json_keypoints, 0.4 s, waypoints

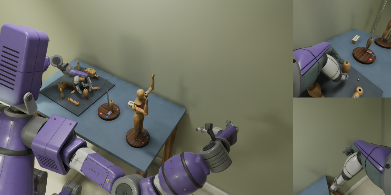R 311 -695 359, 67 47 -57, 57 -82 0, 96, tips 15 -12 123, 21 106 124, 4 106 125, -13 107 122. L 556 -10 62, -42 -41 -81, -70 71 0, 20, tips 15 -22 124, 15 -71 125, 7 -44 74, -10 -40 66. Base. Camera -340 -616 1094, 68 19 -71, 33 -94 6
{"right": {"points": [230.4, -751.5, 427.7, 278.1, -647.7, 359.0, 344.1, -743.0, 358.8], "thumb": [15.0, -12.1, 123.1], "index": [21.1, 105.7, 124.2], "middle": [4.0, 106.4, 125.3], "ring": [-12.5, 106.7, 121.6]}, "left": {"points": [606.3, 39.3, 159.1, 542.1, 3.8, 62.0, 570.5, -24.8, 62.1], "thumb": [14.9, -22.3, 124.3], "index": [14.9, -71.2, 125.3], "middle": [6.5, -43.9, 74.1], "ring": [-9.9, -40.3, 65.8]}, "base": [0.0, 0.0, 0.000]}

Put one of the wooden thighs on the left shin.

{"right": {"points": [230.2, -751.4, 427.7, 277.9, -647.7, 359.0, 344.0, -743.0, 358.7], "index": [21.1, 105.6, 124.3], "ring": [-12.6, 106.7, 121.6]}, "left": {"points": [600.3, 33.1, 154.2, 539.7, -6.1, 57.2, 560.8, -27.4, 57.3], "thumb": [15.0, -29.2, 124.3], "index": [14.9, -63.3, 125.3], "middle": [6.5, -43.9, 74.2], "ring": [-9.9, -40.7, 65.5]}}
